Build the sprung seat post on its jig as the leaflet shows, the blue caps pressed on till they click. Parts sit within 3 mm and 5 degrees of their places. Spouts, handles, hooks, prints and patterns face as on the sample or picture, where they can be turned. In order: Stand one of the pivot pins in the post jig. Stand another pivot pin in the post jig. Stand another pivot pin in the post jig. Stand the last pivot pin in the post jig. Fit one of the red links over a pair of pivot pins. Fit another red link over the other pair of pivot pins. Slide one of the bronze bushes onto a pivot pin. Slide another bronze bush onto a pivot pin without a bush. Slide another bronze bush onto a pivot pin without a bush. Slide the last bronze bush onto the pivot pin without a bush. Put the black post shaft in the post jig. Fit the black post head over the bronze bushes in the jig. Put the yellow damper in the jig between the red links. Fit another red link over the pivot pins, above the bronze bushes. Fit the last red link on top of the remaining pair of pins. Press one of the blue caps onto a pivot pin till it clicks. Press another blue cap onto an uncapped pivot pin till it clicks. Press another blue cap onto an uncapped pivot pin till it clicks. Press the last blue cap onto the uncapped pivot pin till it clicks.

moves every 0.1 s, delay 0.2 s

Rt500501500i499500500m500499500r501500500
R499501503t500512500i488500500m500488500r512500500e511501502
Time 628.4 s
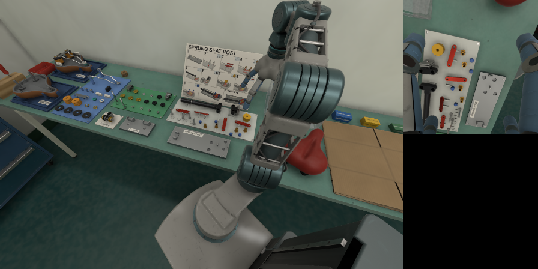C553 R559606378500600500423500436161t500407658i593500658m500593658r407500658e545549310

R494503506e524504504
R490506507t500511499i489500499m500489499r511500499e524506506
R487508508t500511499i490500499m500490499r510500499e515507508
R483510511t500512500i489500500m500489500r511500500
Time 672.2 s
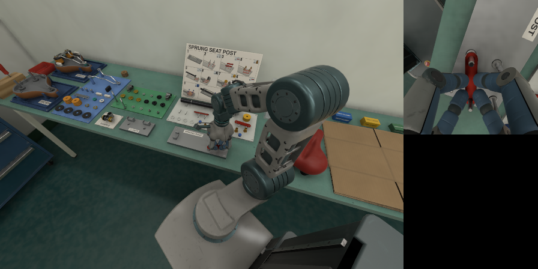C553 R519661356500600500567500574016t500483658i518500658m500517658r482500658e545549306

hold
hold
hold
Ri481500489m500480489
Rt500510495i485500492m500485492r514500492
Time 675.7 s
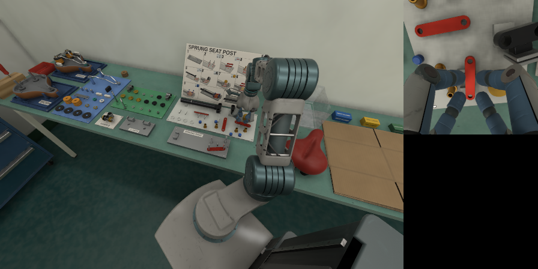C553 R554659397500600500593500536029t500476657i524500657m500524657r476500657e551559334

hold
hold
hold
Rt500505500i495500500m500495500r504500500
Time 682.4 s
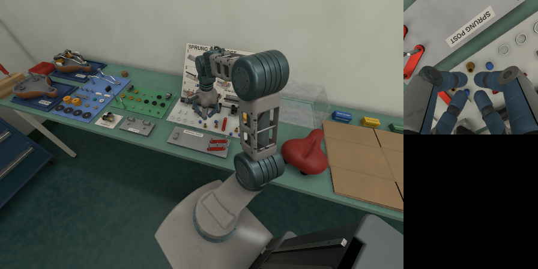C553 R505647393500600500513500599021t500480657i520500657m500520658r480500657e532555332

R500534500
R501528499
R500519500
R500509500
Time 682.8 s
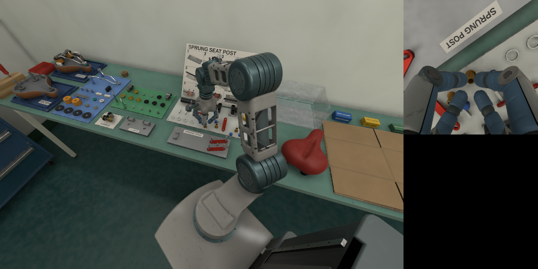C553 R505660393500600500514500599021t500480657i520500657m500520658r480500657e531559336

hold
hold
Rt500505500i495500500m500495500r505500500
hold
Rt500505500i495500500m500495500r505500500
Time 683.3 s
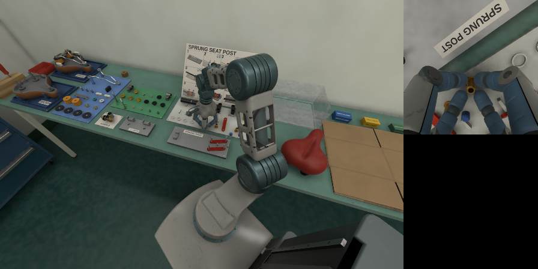C553 R505665393500600500514500599021t500480657i520500657m500520658r480500657e530560338

Rt500505500i495500500m500495500r505500500
Rt500505500i495500500m500495500r505500500
Rt500502499i497500498m500496498r503500498
Rt500506496i490500494m500489494r510500494
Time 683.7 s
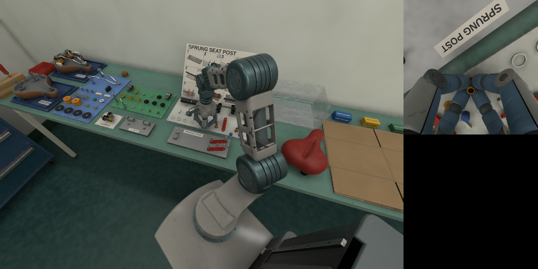C553 R505665393500600500514500599011t500486658i515500658m500515658r485500658e530560338

Rt500510493i484500490m500483489r516500490
R500498499t500511493i482500489m500481488r518500489
R500488497m500482489r517500490
R500476494500499500500t500510495
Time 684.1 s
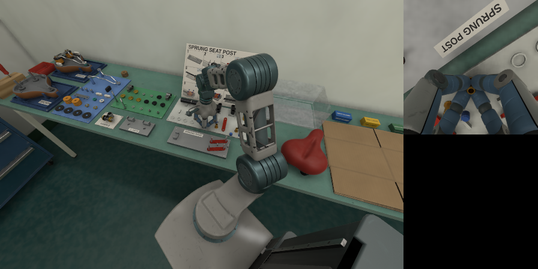C553 R505665393500600500514500599008t500487657i514500657m500514658r487500657e530560338

R502469482500498500500
R503469469499497500500i483500491
R504477457499497500500
R505488452500497500500
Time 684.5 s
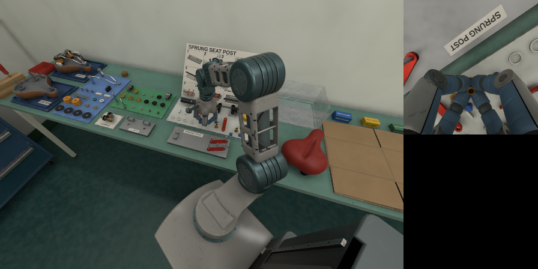C553 R505656389500600501512500599007t500487656i513500657m500513657r487500657e532556331

R506496449500497500500
R506499449499497500500
R504500457
R503500467499499499500
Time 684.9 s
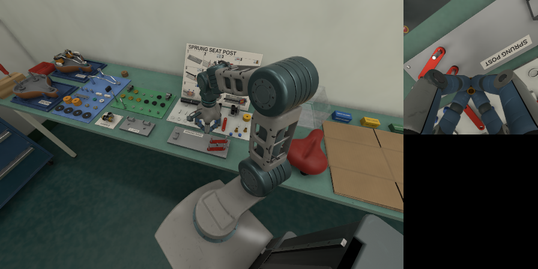C553 R508650367500600501507499600008t500487656i513500657m500513657r487500657e542550310

R502500482499499500500
hold
hold
hold
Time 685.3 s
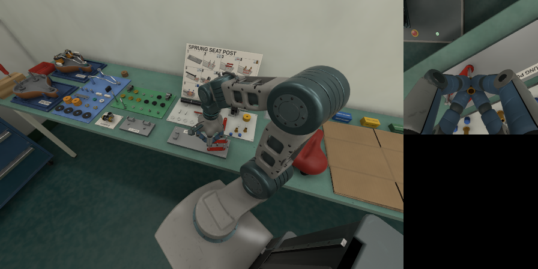C553 R509650356500600501505499600008t500487656i513500657m500513657r487500657e545549304

R500506499
R500513499
R500518500
R500520500
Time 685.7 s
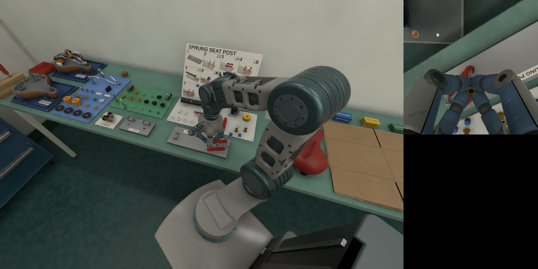C553 R509651355500600500505500600008t500487656i513500657m500513657r487500657e545549305

R500520500
R500518500
R500511500
hold
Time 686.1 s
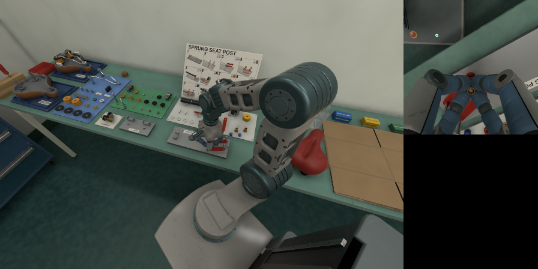C553 R509659355500600500505500600008t500487656i513500657m500513657r487500657e542550309

hold
hold
Rt500508496i487500493m500487493r512500493
Rt500503499i495500498m500495498r504500498
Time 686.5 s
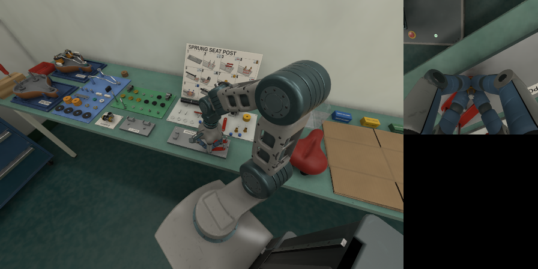C553 R509662355500600500505500600007t500487657i513500657m500513657r487500657e541550310

Rt500499500i501500500m500501500r499500500
Rt500497500i503500500m500503500r497500500
R500501500t500496500i504500500m500504500r496500500
hold
Rt500498500i503500500
Rt500498500m500502500r498500500
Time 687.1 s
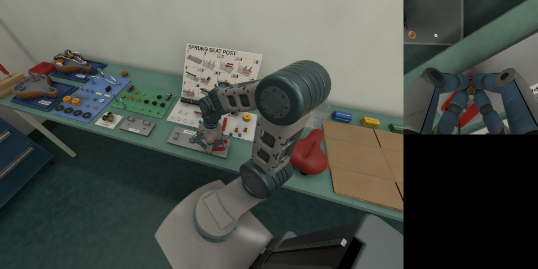C553 R509662355500600500505500600015t500483657i517500657m500517657r483500657e541550310

R500498500i502500500
R500487501
R503475503500501500500t500499500r499500500
R512468509
R522469518500502499500
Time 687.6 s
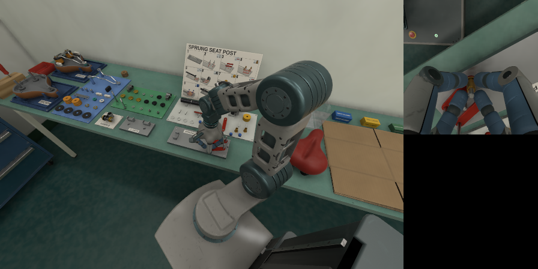C553 R509658355500600500505500600020t500481657i520500657m500519658r481500657e543550307

R532479526500503499500
R538491531500503500500
R541499533
R541501533500502499500e503506519
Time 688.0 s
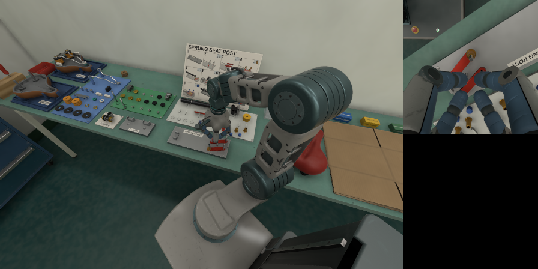C553 R517648362500600500508500600020t500480657i520500657m500520657r480500657e546549305

R541500533500503499500
R540500531
R533500528501502500500
R525501521
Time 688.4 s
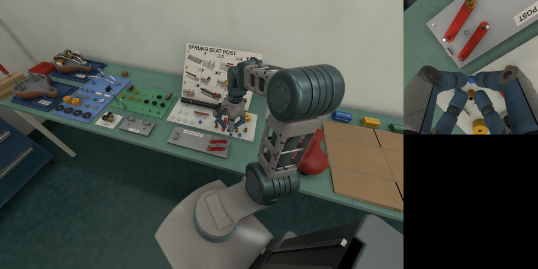C553 R535647376500600499512501599020t500480657i520500657m500520658r480500657e547551313

R514500511500501499500
hold
hold
hold
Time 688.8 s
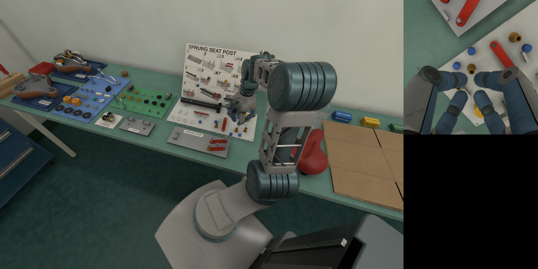C553 R546647385500600499514501599020t500480657i520500657m500520658r480500657e549553319

R500512500
R500525501
R500534501
R499535500501500500500
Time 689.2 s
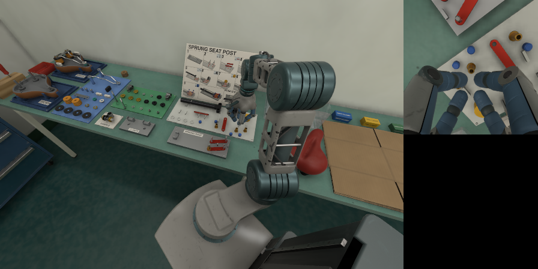C553 R546649385500600499514501599020t500480657i520500657m500520658r480500657e549553320

R499527499
R500517499
R500508500
R500503500
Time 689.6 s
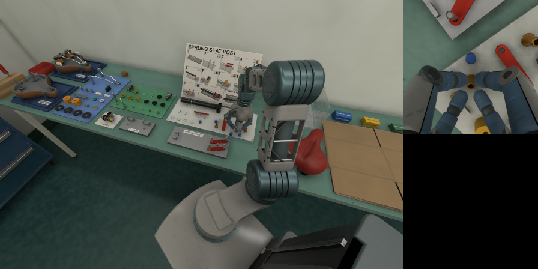C553 R546663385500600500514500599020t500480657i520500657m500520658r480500657e548556327

R500500500
hold
Rt500504500i495500500m500495500r504500500
hold
Ri495500500m500495500r504500500
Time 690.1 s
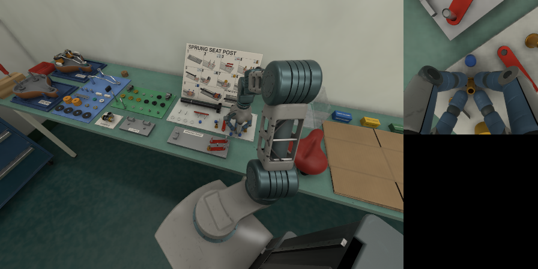C553 R546665385500600500514500599020t500480657i520500657m500520658r480500657e548557327

Rt500504500i495500500m500495500r504500500
Rt500504501i495500500m500495500r504500501
Rt500500501i499500499m500499499r501500500
Rt500503498i493500496m500492496r507500496
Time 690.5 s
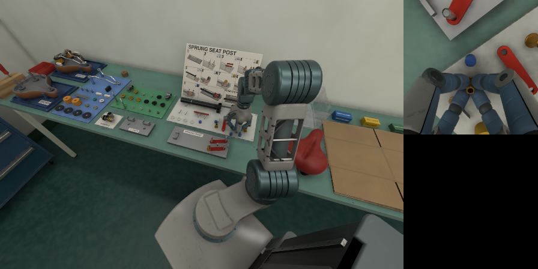C553 R546665385500600500514500599011t500485657i515500658m500515658r484500657e548557327

Rt500508494i486500491m500485491r514500491
R500498500t500511493i481500489m500481489r518500489
R498487499500499500500i482500490m500483490
R494476497r516500491
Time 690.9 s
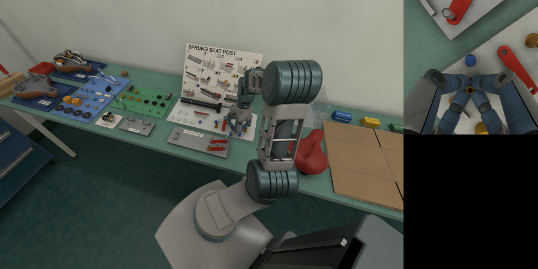C553 R546665385500600500514500599008t500486657i513500657m500513657r486500657e548557327

R483469490500498500500
R471469484500497500500
R461478479500497500500
R456489475499497500500
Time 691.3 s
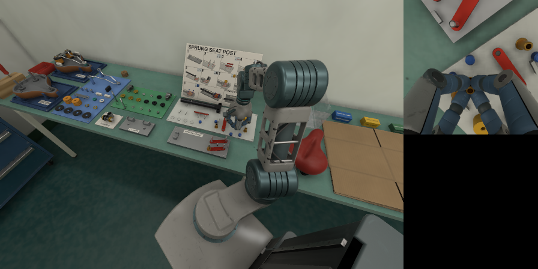C553 R543656383500600500512500599007t500486656i513500657m500512657r486500657e547554321

R454496474499497500500
R455499475499497500500
R461500479
R470500484500498501500
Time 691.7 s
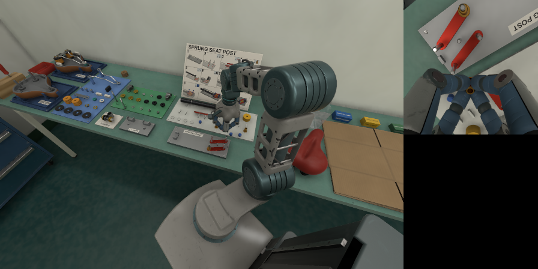C553 R523650372501600500507499600007t500486656i513500657m500512657r486500657e543550312

R484500491
R495500496
hold
hold
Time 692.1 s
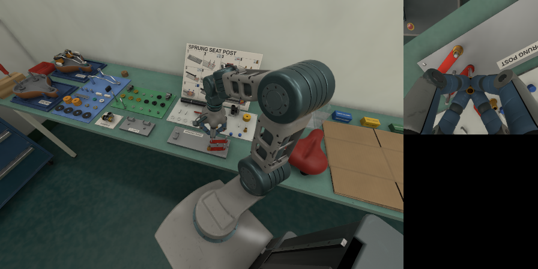C553 R512650366500600501505499600007t500486656i513500657m500512657r486500657e542550311

R501506501
R501512501
R500517501
R500520500e496505510
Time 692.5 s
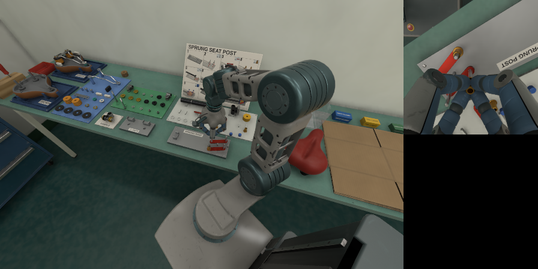C553 R512651366500600500505500600007t500486656i513500657m500512657r486500657e542550311

R500521500e496506510
R500518499500500500500
R500511500
R500504500
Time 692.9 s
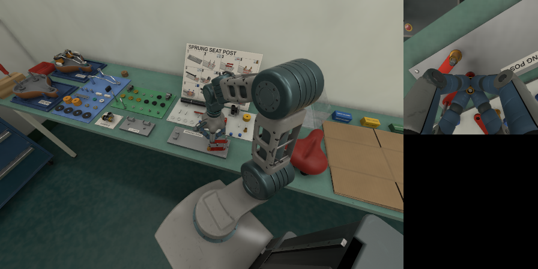C553 R512660367500600500505500600007t500486656i513500657m500512657r486500657e539552316

hold
hold
Rt500507496i487499493m500488493r512499493
Rt500503499i496500498m500496498r504500498
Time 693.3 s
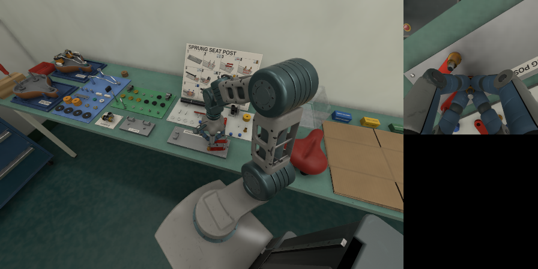C553 R512662366500600500505500600007t500486656i513500657m500512657r486500657e539552317

Rt500499500i501500500m500501500r499500500
Rt500497500i503500500m500503500r497500500
Rt500496500i503500500m500503500r497500500
hold
Rt500499500i503500500m500504500r498500500
Rt500499500i503500500r498500500
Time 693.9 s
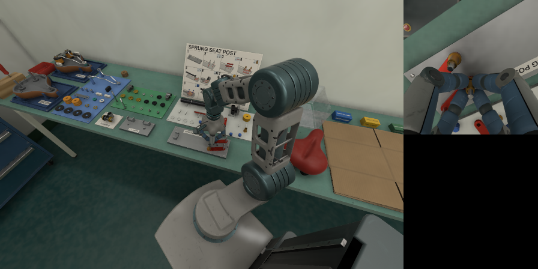C553 R512662366500600500505500600015t500482657i517500657m500516657r483500657e539552317

R500498500m500503500
R500489500
R500479502500502500500t500499501r499500501
R502472508500507500500
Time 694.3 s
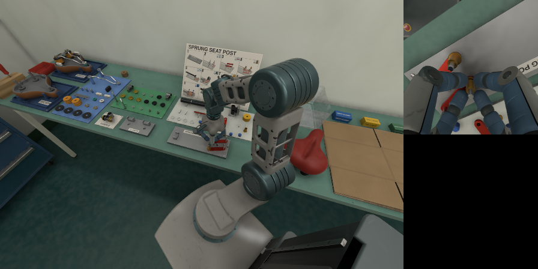C553 R512661366500600500505500600019t500481657i519500657m500519657r481500657e539552316

R505470517500513500500
R508477527500516500500
R510487534500516500500
R511495538499516500500
